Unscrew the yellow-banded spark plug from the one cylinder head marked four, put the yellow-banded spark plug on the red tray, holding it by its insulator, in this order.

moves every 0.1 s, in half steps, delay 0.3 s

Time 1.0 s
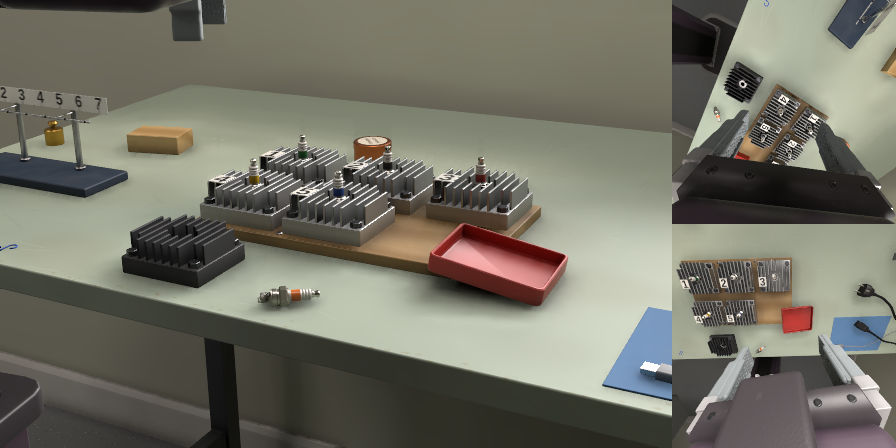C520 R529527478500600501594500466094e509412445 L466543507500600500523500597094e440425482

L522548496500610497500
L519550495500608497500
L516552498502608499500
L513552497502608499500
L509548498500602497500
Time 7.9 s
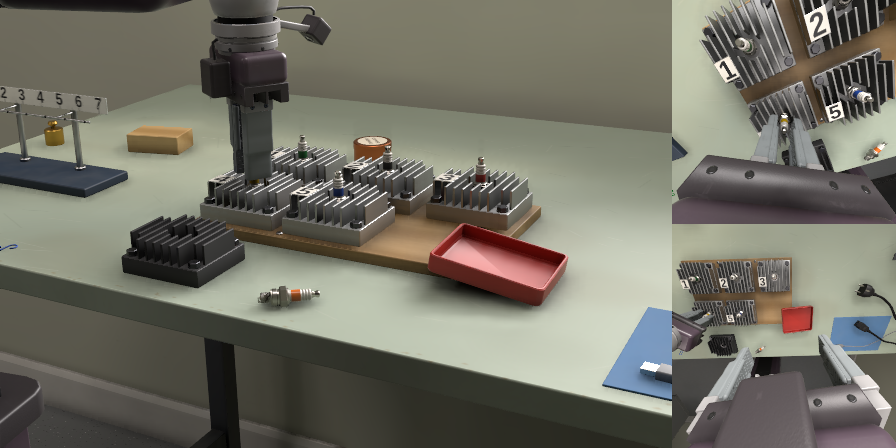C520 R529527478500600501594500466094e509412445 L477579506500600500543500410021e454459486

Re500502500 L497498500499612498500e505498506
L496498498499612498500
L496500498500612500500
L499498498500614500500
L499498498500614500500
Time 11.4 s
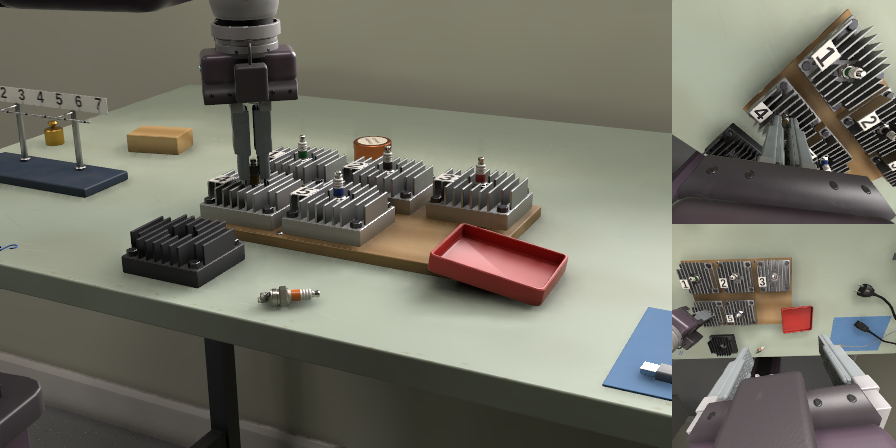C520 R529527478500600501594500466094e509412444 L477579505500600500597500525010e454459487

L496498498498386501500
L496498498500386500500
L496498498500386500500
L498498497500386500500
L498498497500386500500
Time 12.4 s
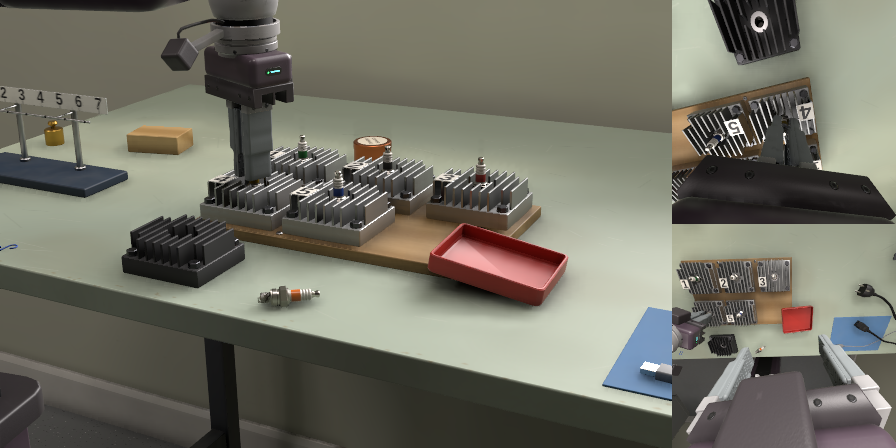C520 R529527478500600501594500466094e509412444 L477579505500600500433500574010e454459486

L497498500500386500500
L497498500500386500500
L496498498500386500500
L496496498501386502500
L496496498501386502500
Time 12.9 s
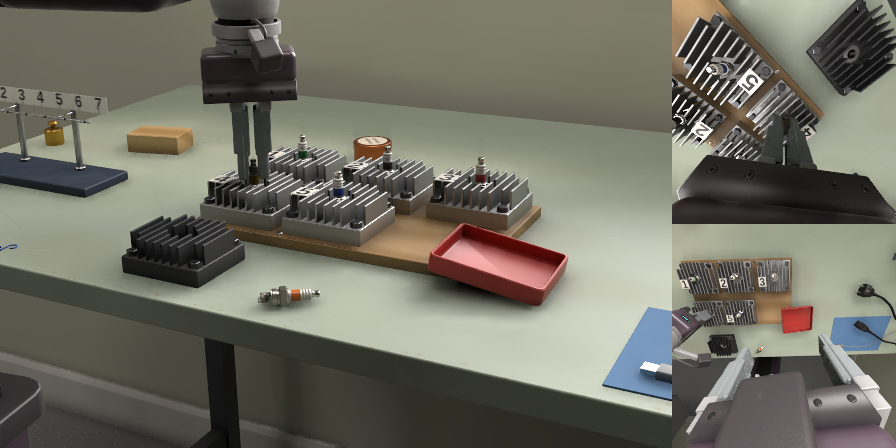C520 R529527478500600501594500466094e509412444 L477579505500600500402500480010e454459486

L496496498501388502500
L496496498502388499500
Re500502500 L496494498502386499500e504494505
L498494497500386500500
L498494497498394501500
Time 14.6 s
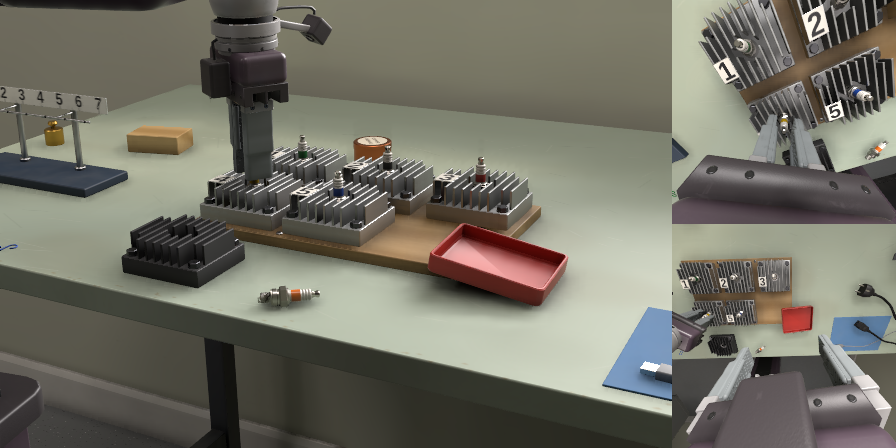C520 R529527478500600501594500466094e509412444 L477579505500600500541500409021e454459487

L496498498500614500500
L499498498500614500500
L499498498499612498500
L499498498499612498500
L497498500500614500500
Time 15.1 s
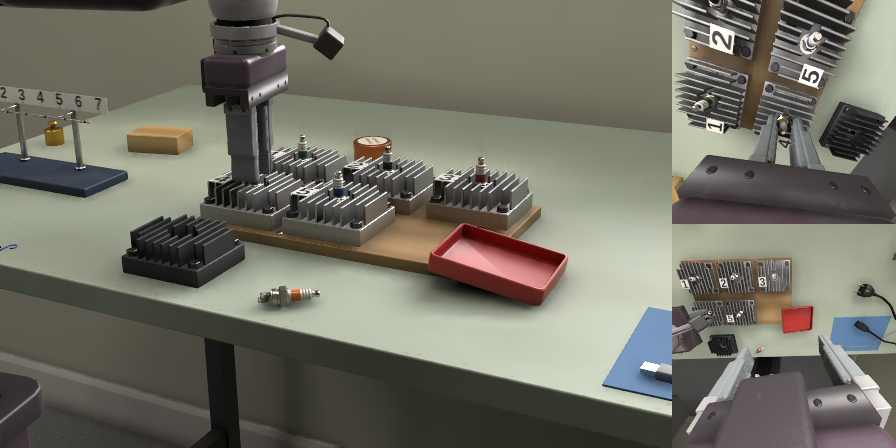C520 R529527479500600501594500466094e509412444 L476580505500600500452500412021e454459487

L497498500500614500500
L499498498500612500500
L499498498499612498500
L499498498499614498500
L497498500500612500500
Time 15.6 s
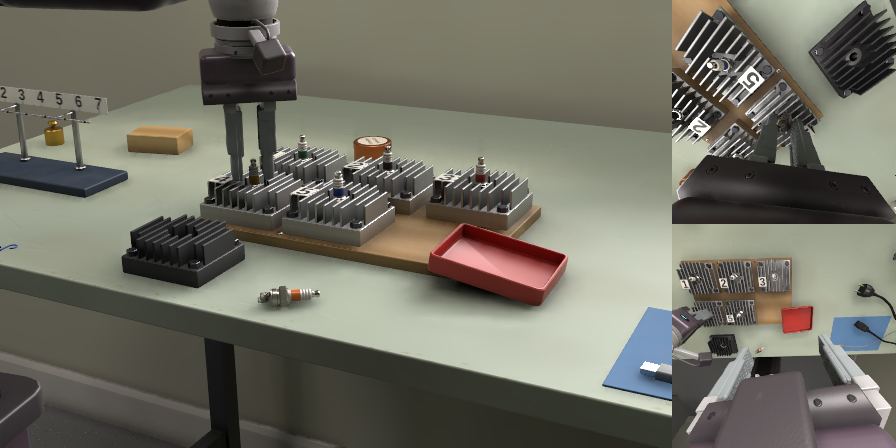C520 R529527478500600501594500466094e509412444 L476580505500600500400500496021e454459487

L497498500500612500500
L499498498500612500500
L499498498500614500500
L497498500500614500500
L497498500500614500500
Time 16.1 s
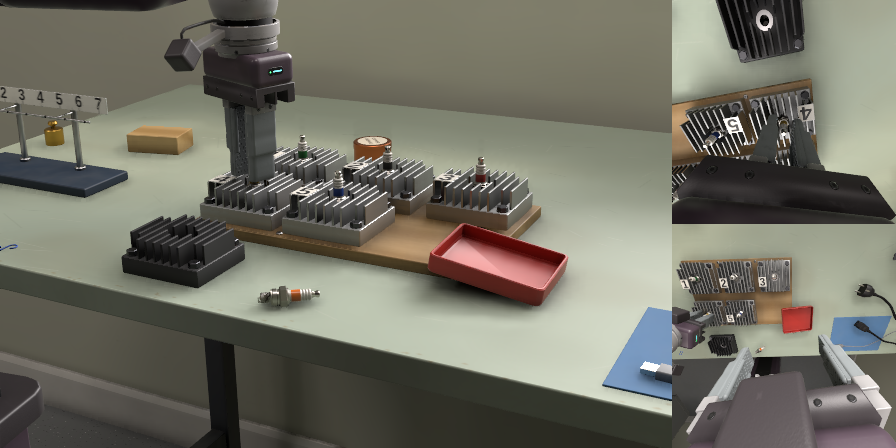C520 R529527478500600501594500466094e509412444 L477580506500600500445500583021e454459487

L497498500500612500500
L498498497499612498500
L498498497499612498500
L497498500500614500500
L498498501502614499500
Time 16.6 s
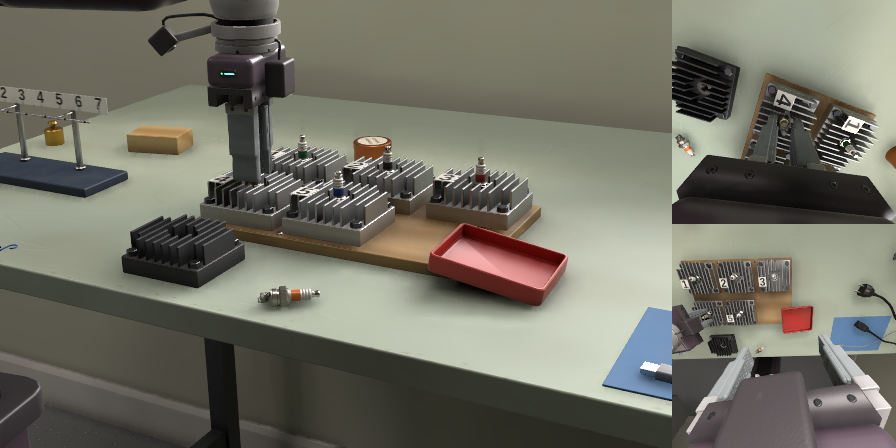C520 R529527478500600501594500466094e509412444 L477579506500600500543500590021e454459486

L499498498499612498500
L499498498500612500500
L499500498500614500500
L497498500499606498479
L497498500499562498500
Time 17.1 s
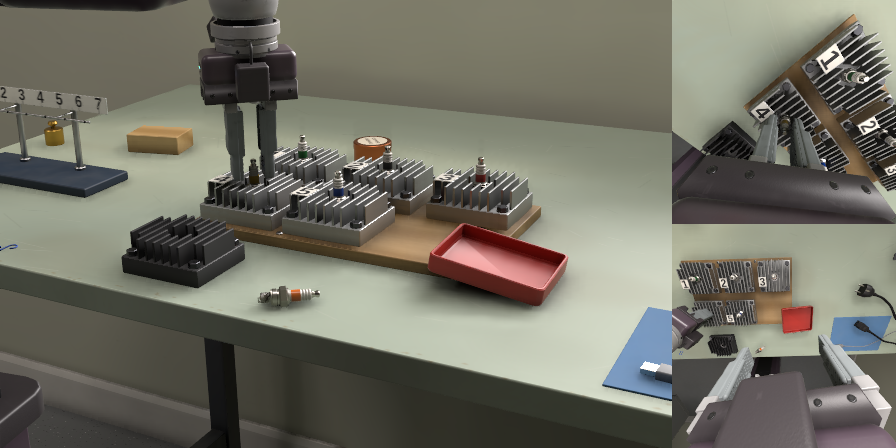C520 R529527478500600501594500466094e509412444 L477579505500600500600500510021e454459486

L497498500502510499500
L497498500502452499500
L497498500500410500500
L497498500500390500500
L496498498501386502500
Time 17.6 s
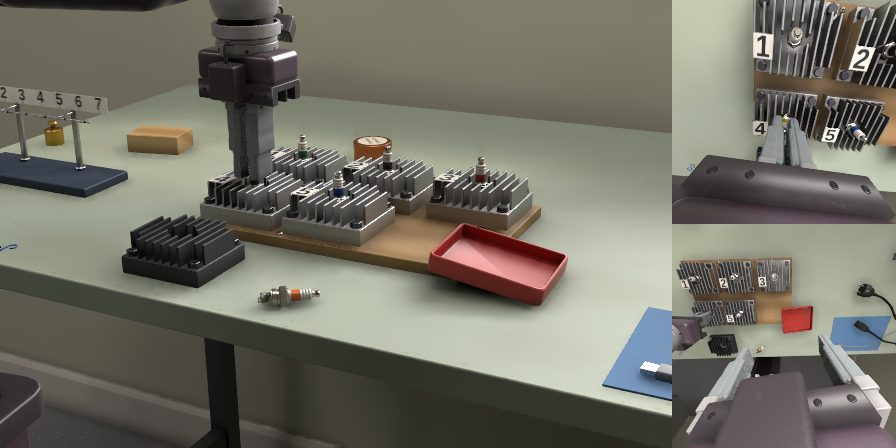C520 R529527478500600501594500466094e509412444 L477579505500600500584500446010e454459486

L496498498501386502500
L496498498500386500500
L496498498500386500500
L496498498498386501500
L496498498498386501500
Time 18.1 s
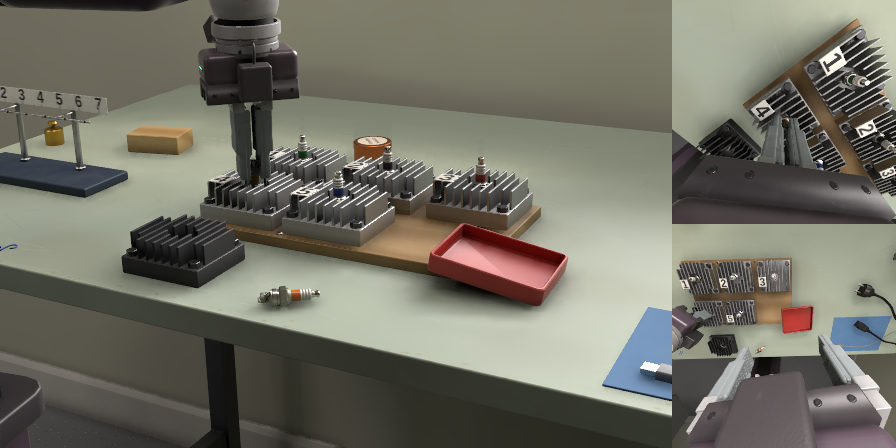C520 R529527479500600501594500466094e509412444 L477579506500600500594500534010e454459486

L496498498500386500500
L498498497501386502500
L498498497500386500500
L498498497500388500500
L498498497500388500500
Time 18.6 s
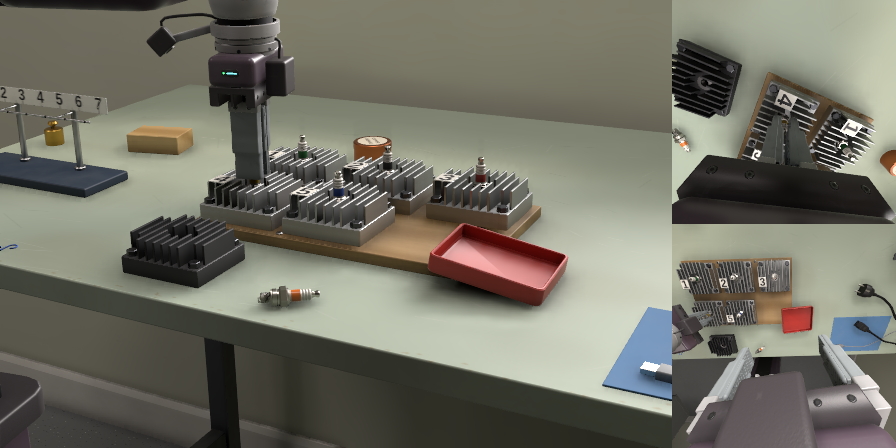C520 R529527479500600501594500466094e509412444 L477579506500600500519500598010e454459486

Re500502500 L499498498500386500500e505500506
L500498500500386500500
L498498501500386500500
L497498500502386499500
L497498500502386499500
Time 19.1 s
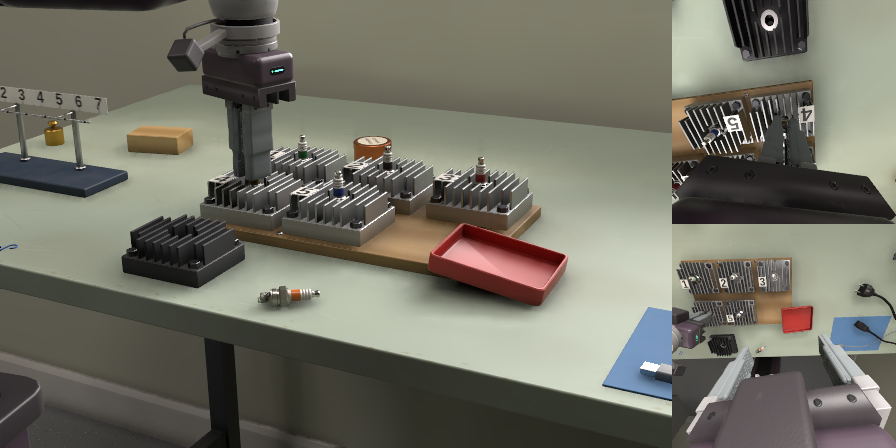C520 R529527478500600501594500466094e509412444 L477579505500600500426500567010e454459486

L496498498500386500500
L496498498500386500500
L496498498500386500500
L496496498500388500500
L496496498501388502500
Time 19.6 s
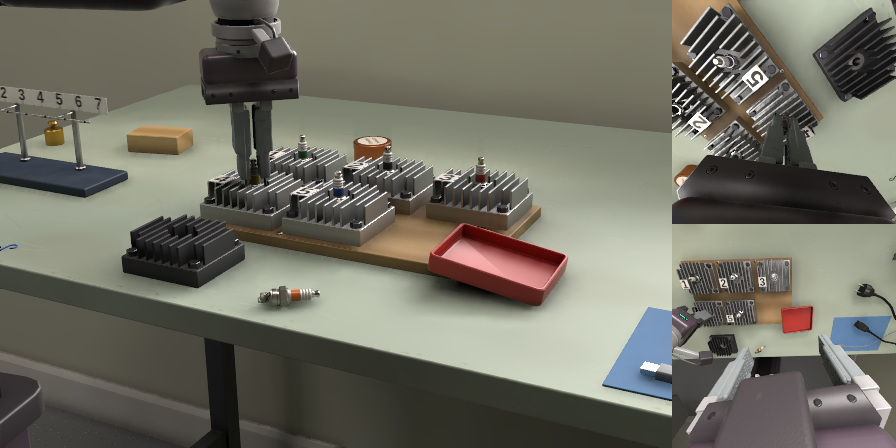C520 R529527478500600501594500466094e509412444 L477579505500600500404500471010e454459487

L496496498501386502500
L496494498500386500500
L496494498500386500500
L498494497500394500500
L499494498500432500500
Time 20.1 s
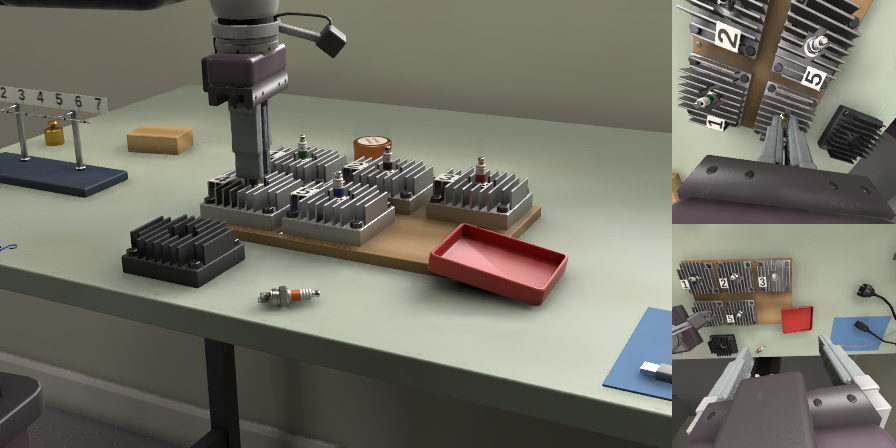C520 R529527479500600501594500466094e509412444 L477579506500600500476500403010e454459487

hold
hold
hold
L499498498502504499512
L499500498502516499500
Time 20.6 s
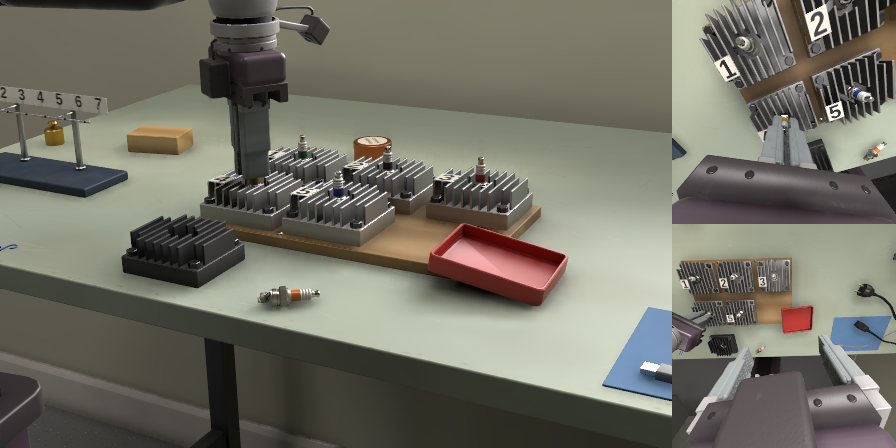C520 R529527478500600501594500466094e509412444 L476579505500600500545500411009e454459487

L499502498500552500500
L499502498500590500500
L499502498500610500500
L499500498500614500500
L497498500500614500500
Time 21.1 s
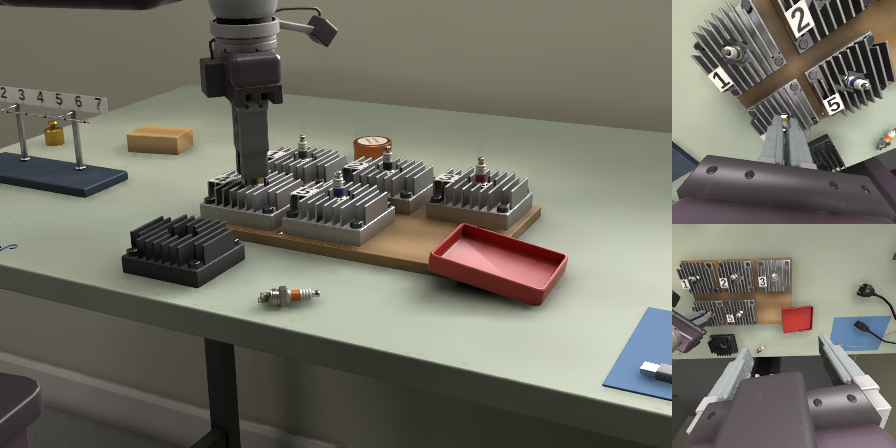C520 R529527478500600501594500466094e509412444 L477579506500600500522500402010e454459487

L496498498499612498500
L496498498499612498500
L499498498500614500500
L499498498500614500500
L499498498500612500500
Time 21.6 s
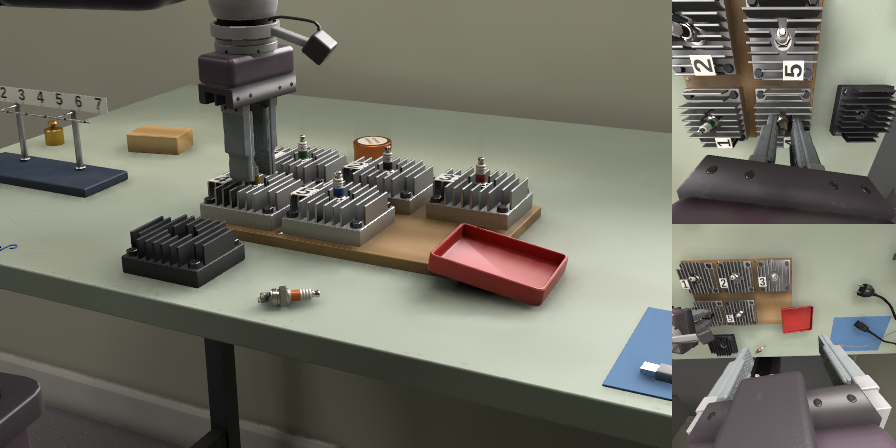C520 R529527478500600501594500466094e509412444 L477579505500600500428500431021e454459487

L497498500500612500500
L497498500500614500500
L497498500500614500500
L499498498500612500500
L499500498500612500500
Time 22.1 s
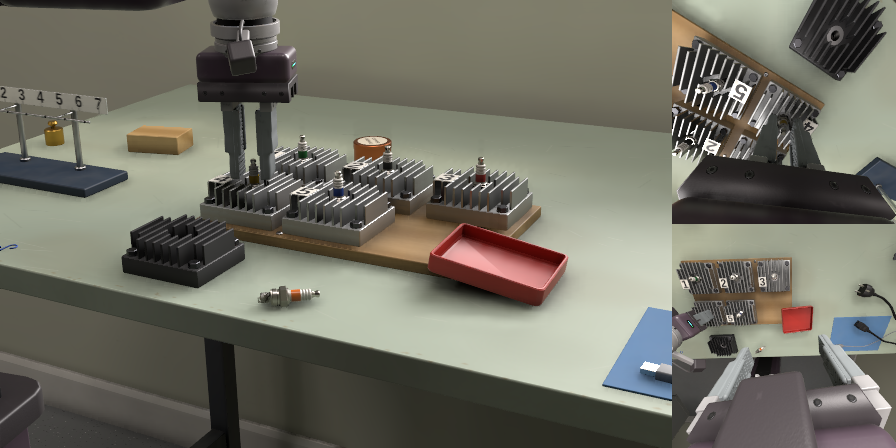C520 R529527478500600501594500466094e509412444 L477579506500600500404500526021e454459486

L499500498500614500500
L496498498500614500500
L496498498500612500500
L497498500500612500500
L499498498500614500500
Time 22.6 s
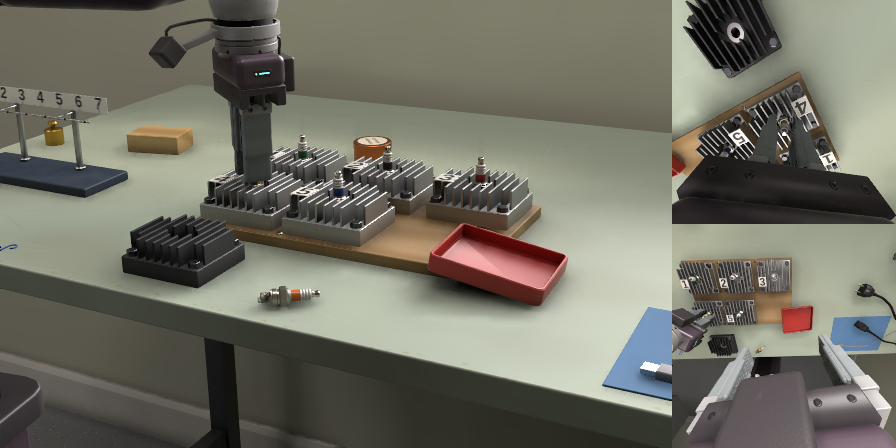C520 R529527478500600501594500466094e509412444 L477580506500600500473500596021e454459486

L499498498500614500500
L499498498500612500500
L497498500500612500500
L497498500500612500500
L497498500500614500500
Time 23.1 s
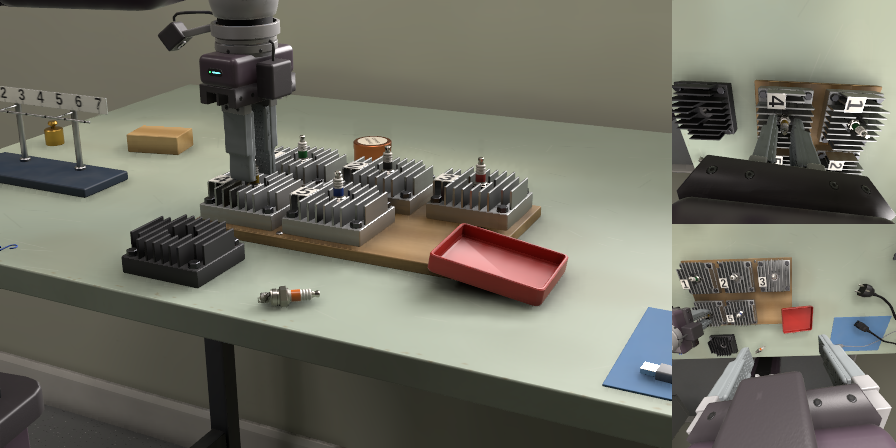C520 R529527478500600501594500466094e509412444 L477579506500600500569500573021e454459486

L498500497500614500500
L499500498499614498500
L497498500499604498479
L497498500500562500500
L499498498500510500500
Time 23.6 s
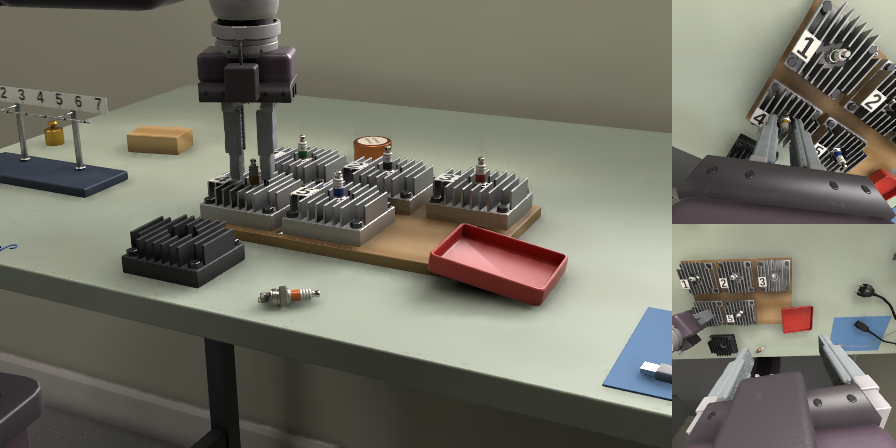C520 R529527478500600501594500466094e509412444 L477580505500600500598501478021e454459486

L496498498500452500500
L497498500502410499500
L497498500502390499500
L497498500500386500500
L496498498498386501500
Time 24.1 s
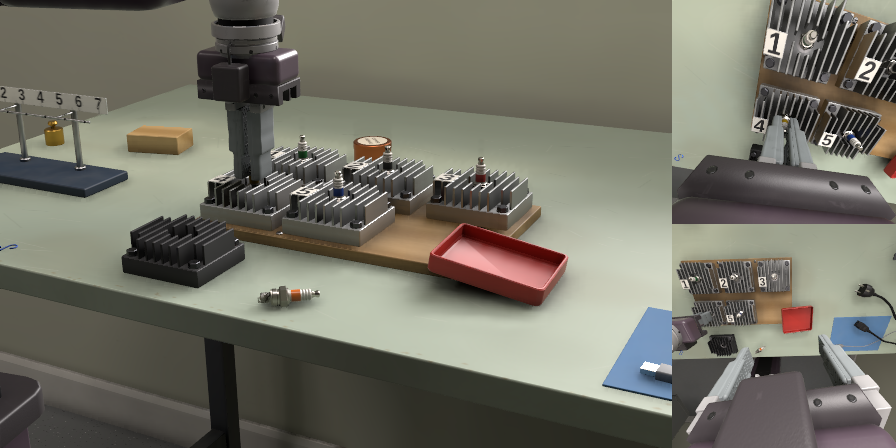C520 R529527478500600501594500466094e509412444 L477579505500600500593500464010e454459486

L496498498501386502500
Re500500500 L496498498501386502500e507498505
L496498498500386500500
L496498498500386500500
L496498498498386501500
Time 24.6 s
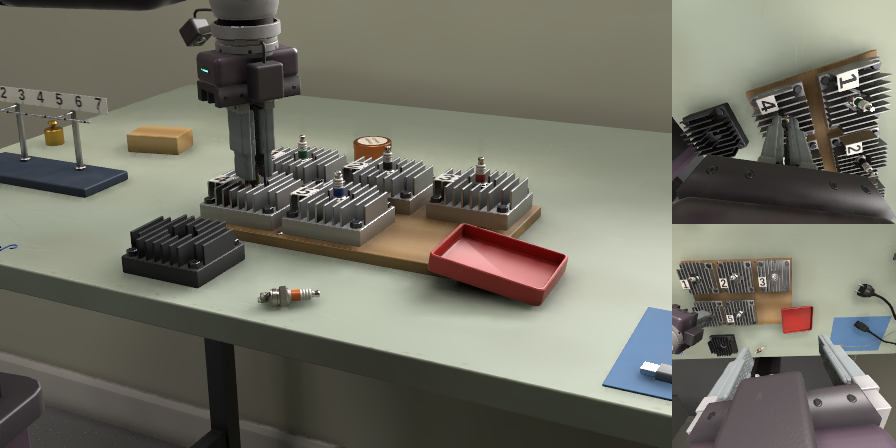C520 R529527479500600501594500466094e509412444 L477579506500600500579500561010e454459486

L496498498498386501500
L496498498500386500500
L498498497500386500500
L499498498500388500500
L500498500500388500500
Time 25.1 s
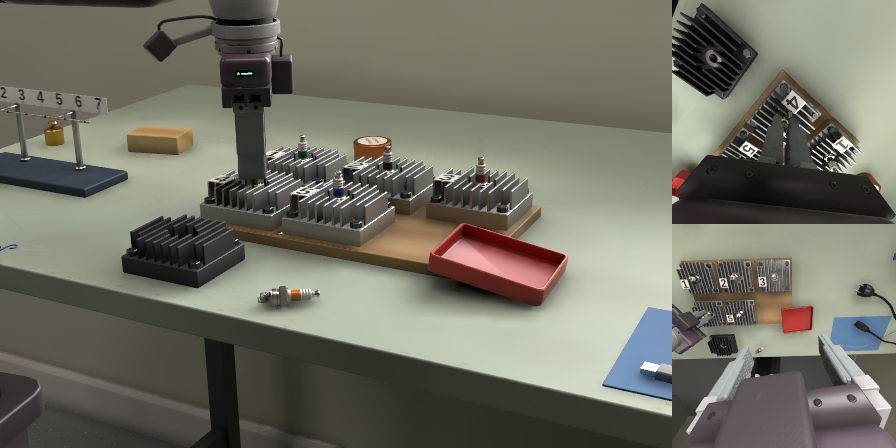C520 R529527478500600501594500466094e509412444 L476579506500600500488500599010e454459487

L500498500500386500500
L498498501500386500500
L497498500502386499500
L496498498501386502500
L496498498501386502500
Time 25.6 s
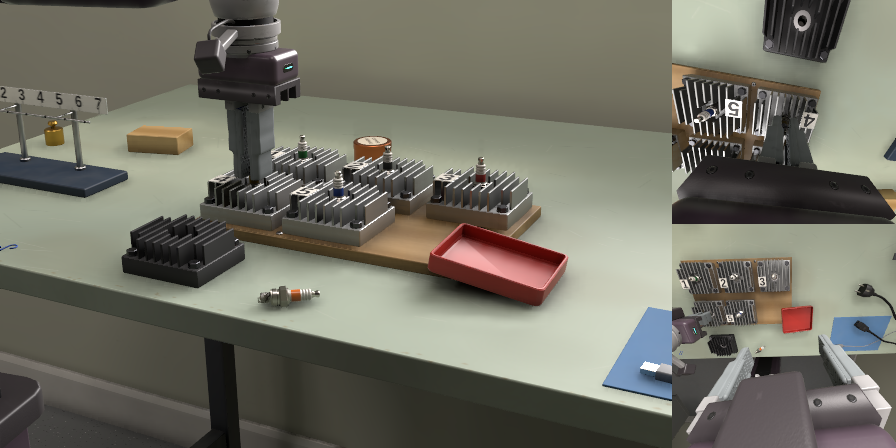C520 R529527478500600501594500466094e509412444 L477579505500600499409500541010e454459487

L496496498500386500500
L496496498500388500500
L494496499500388500500
L496496498501386502500
L496494498501386502500
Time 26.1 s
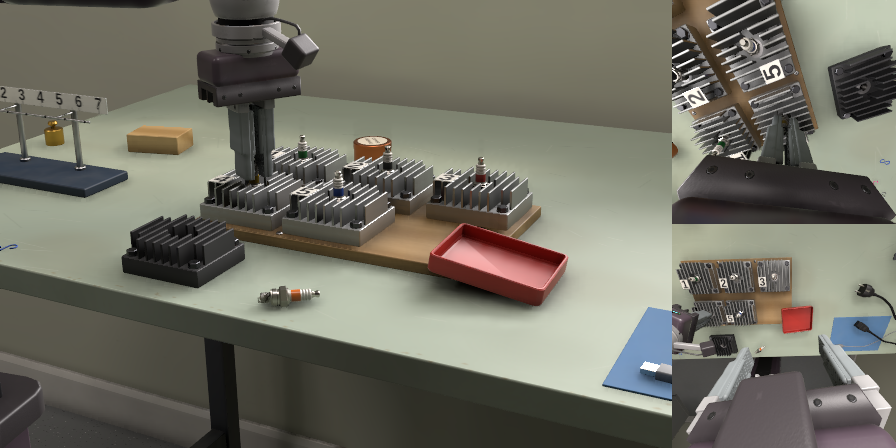C520 R529527479500600501594500466094e509412444 L477579505500600500418500443010e454459487

L498494497501386502500
L498494497500386500500
L498494497500394500500
L496494498500432500500
hold
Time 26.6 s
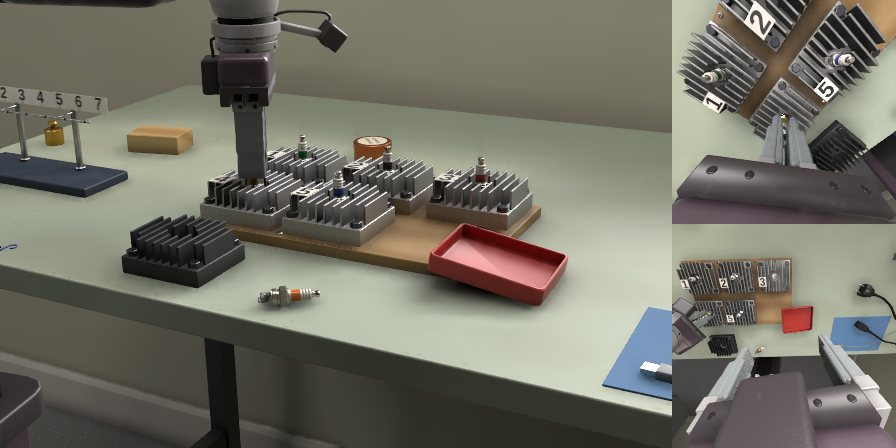C520 R529527479500600501594500466094e509412444 L477579506500600500507500400010e454459487

hold
hold
L499498498500504500512
L499500498500516500500
L497500500500552500500
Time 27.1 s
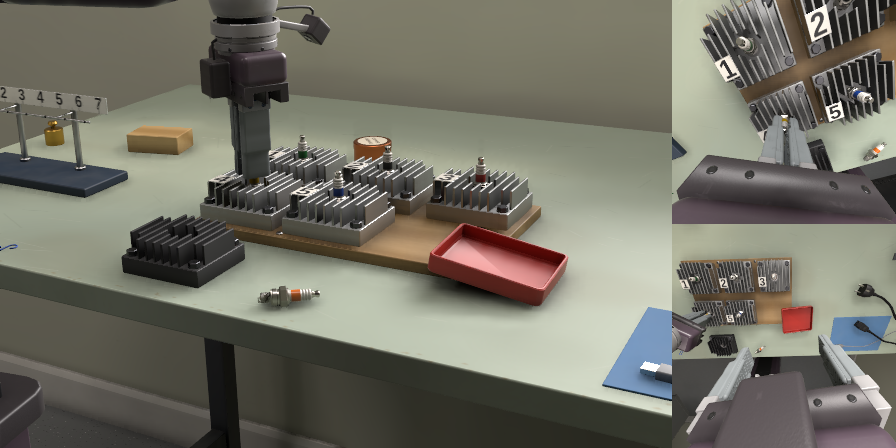C520 R529527478500600501594500466094e509412444 L477579505500600500545500411009e454459487

L497500500500590500500
L497500500500608500500
L499498498499612498500
L499498498499614498500
L496498498499614498500
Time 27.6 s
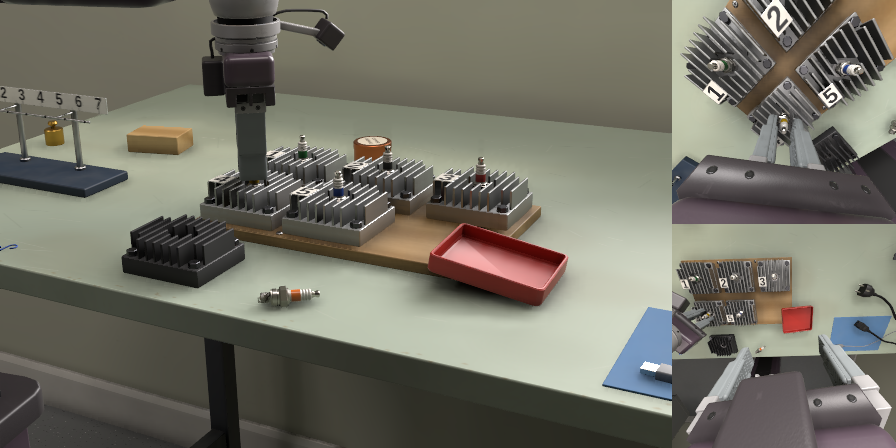C520 R529527478500600501594500466094e509412444 L477579506500600500501500400021e454459487

L496498498500612500500
L499498498500612500500
L499498498500614500500
L499498498499614498500
L497498500499612498500
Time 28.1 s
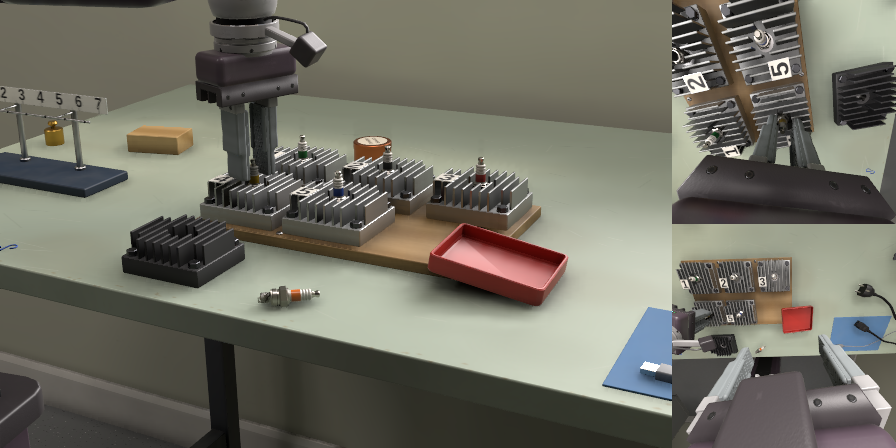C520 R529527478500600501594500466094e509412444 L476579505500600500415500447021e454459487

L497498500500612500500
L499498498500614500500
L499498498500614500500
L497498500500612500500
L497498500500612500500
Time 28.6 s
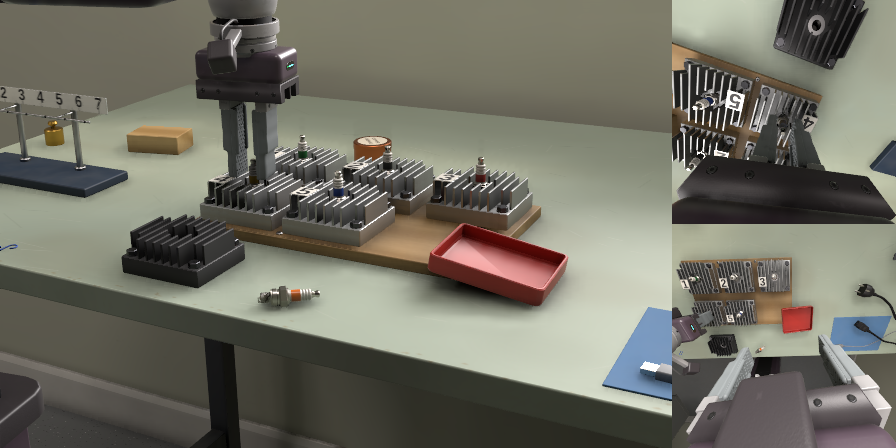C520 R529527478500600501594500466094e509412444 L476579506500600500411500546021e454459487

L499498498500612500500
L499498498500614500500
L499498498499614498500
L497500500499612498500
L497500500500612500500
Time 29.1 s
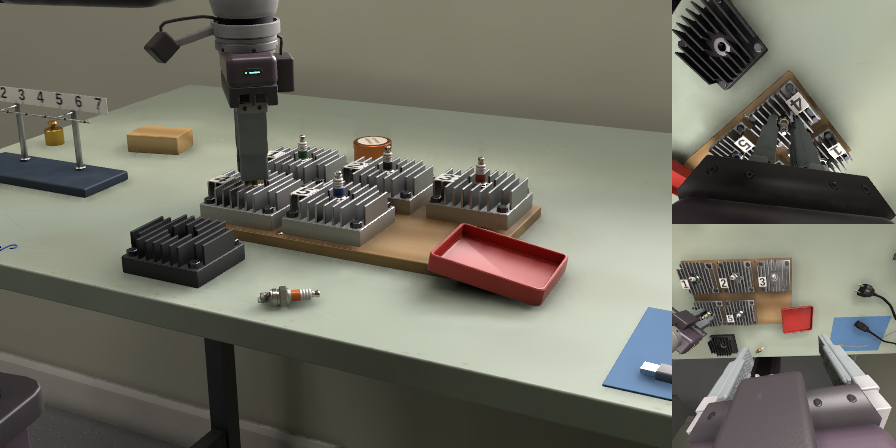C520 R529527478500600501594500466094e509412444 L477579505500600500493500600021e454459486

L496498498500614500500
L499498498500614500500
L499498498500612500500
L499498498500612500500
L497498500500612497500
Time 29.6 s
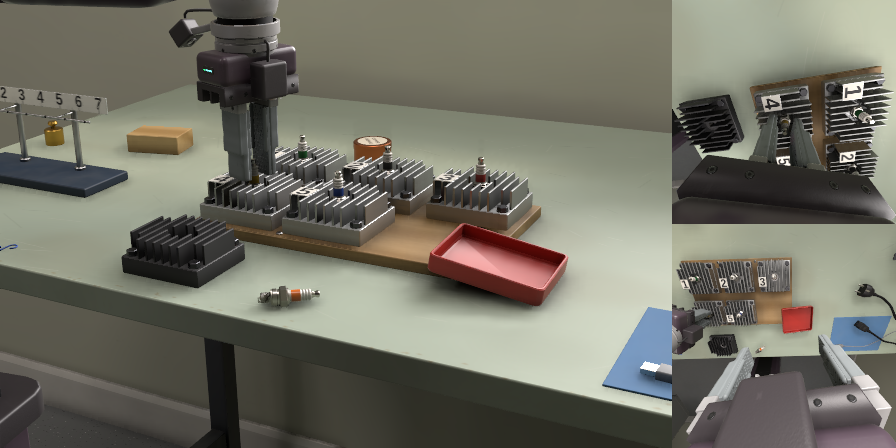C520 R529527478500600501594500466094e509412444 L476579506500600500582501557021e454459486

L497498500499614498500
L497498500500606500479
L499498498500562500500
L499498498500510500500
L497498500500452500500
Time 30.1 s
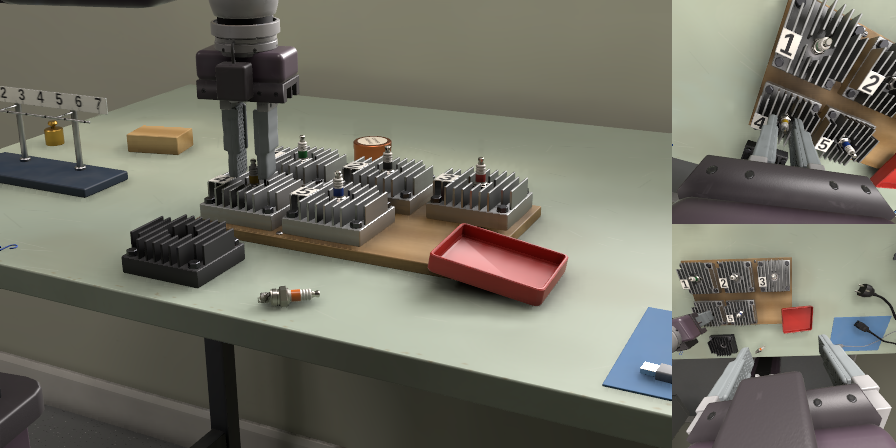C520 R529527478500600501594500466094e509412444 L477579506499600500591500460021e454459486

L497498500502410499500
L497498500502390499500
L496498498500386500500
Re500500500 L496498498500386500500e505498506
L496498498501386502500
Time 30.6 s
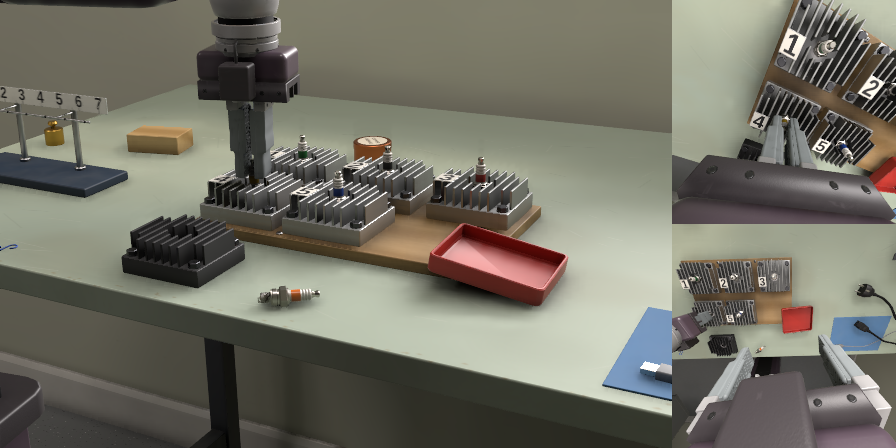C520 R529527478500600501594500466094e509412444 L477579506500600500599500484010e454459486

L496498498500386503500
L496498498500386500500
L496498498500388500500
L496498498500388500500
L496498498500386500500
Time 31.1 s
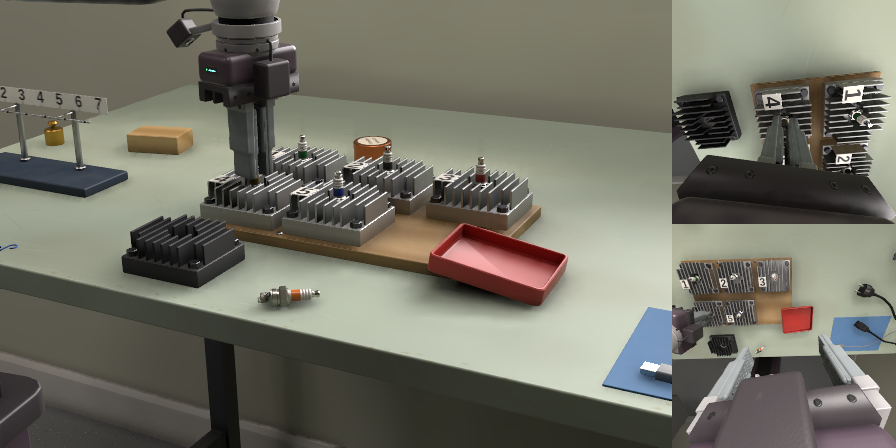C520 R529527479500600501594500466094e509412444 L477579506500600500564500577010e455459487

L498498497500386500500
L499498498500386500500
L499498498500386500500
L499498498500386500500
L499498498500388500500
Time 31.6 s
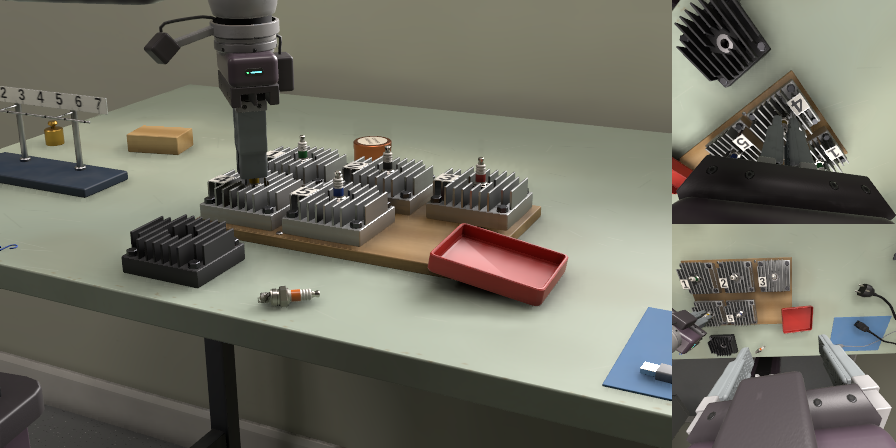C520 R529527478500600501594500466094e509412444 L476579506500600500468500595010e454458487

L498498501500386500500
L497498500500386500500
L497498500502386499500
L497498500502388499500
L496498498500386500500
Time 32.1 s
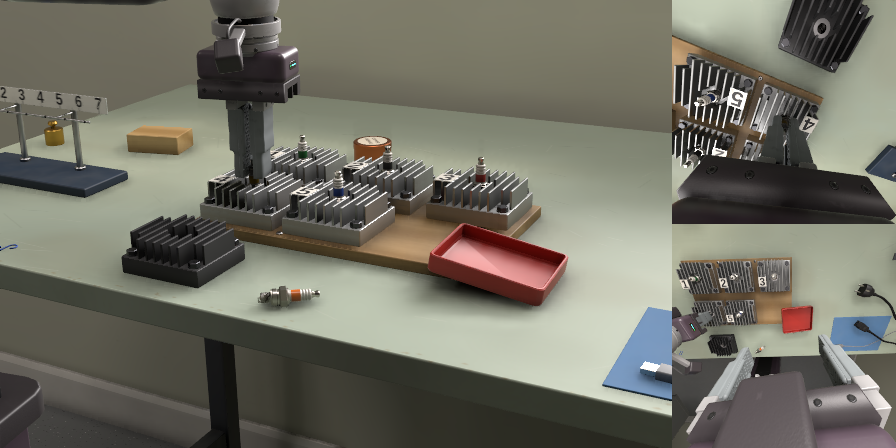C520 R529527478500600501594500466094e509412444 L477579505500600500402500521010e454459487

L496496498500386500500
L496496498501386502500
L496496498501386502500
L496496498500386500500
L496496498500388500500
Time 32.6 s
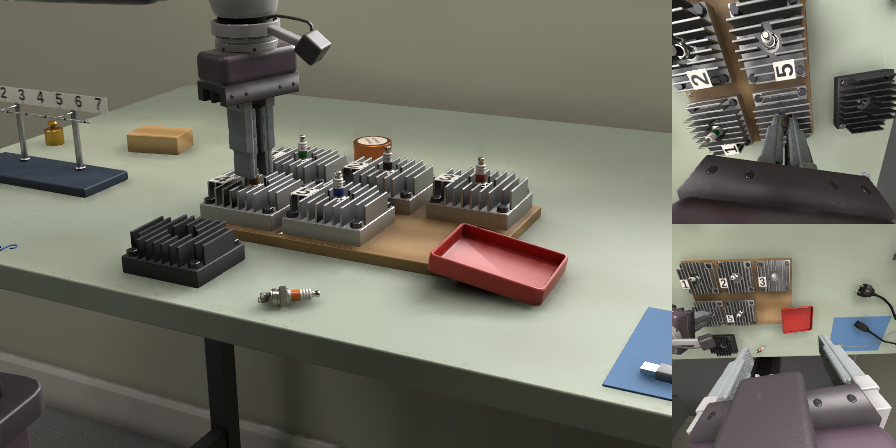C520 R529527479500600501594500466094e509412444 L477579506500600500431500427010e454459487

L496494498500388500500
L498494497500394500500
L499494498500432500500
L499494498500474500500
hold
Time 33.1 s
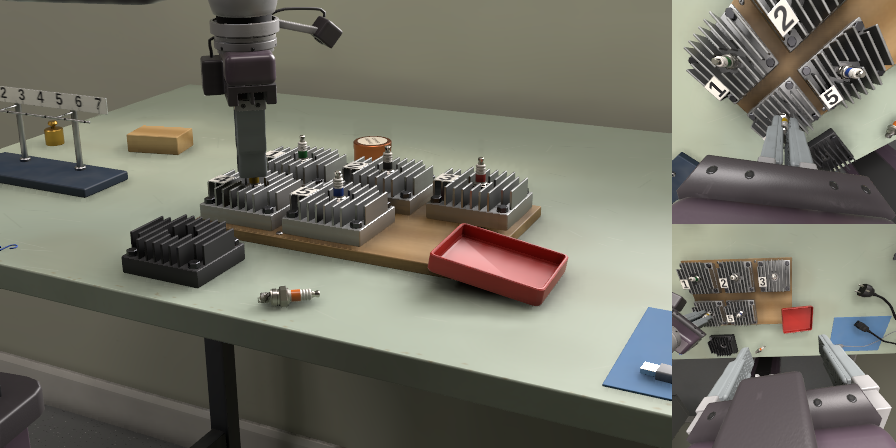C520 R529527479500600501594500466094e509412444 L476579506500600500526500403010e454458487

hold
L500498500502504499512
L500500500502514499500
L499500498500552500500
L496500498500590500500
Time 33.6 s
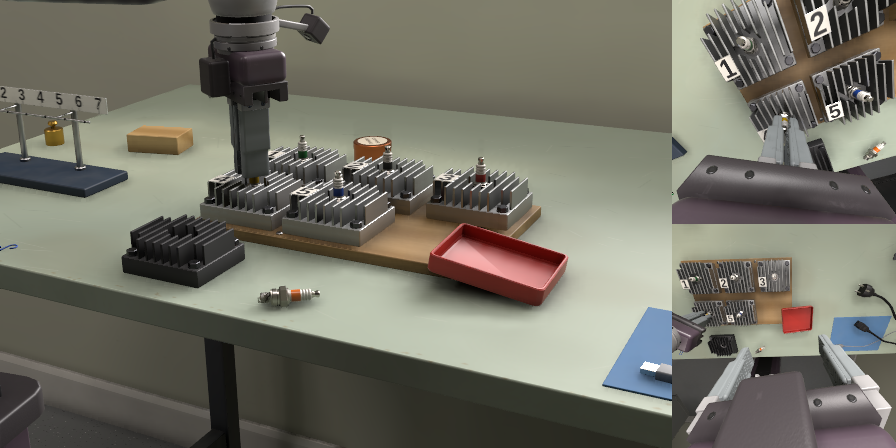C520 R529527479500600501594500466094e509412444 L476579505500600500545500411009e454458487

L497498500500610500500
L497498500500612500500
L499498498499612498500
L499500498499614498500
L497500500500614500500
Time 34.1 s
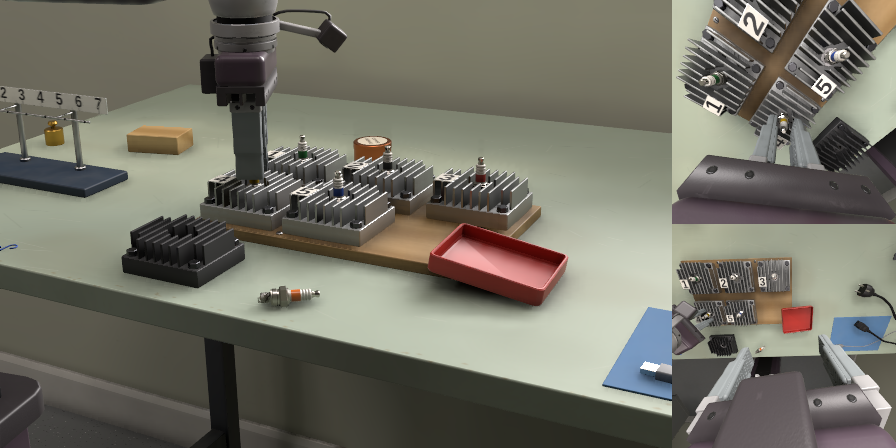C520 R529527479500600501594500466094e509412444 L477579506500600500481500402021e454459486

L496498498500614500500
L499498498500612500500
L499498498500612500500
L498498497500612500500
L497498500500614500500
